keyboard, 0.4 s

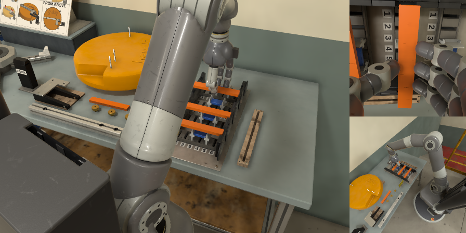R 143 560 868, 5 100 6, 40 -8 91, 19, tips 0 -23 175, 30 19 178, 0 19 178, -30 19 178. Base. Camera 672, 0 63 78, 100 0 0

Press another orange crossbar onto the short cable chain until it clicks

> a3 f7 w1 k3 q1 j2 x15
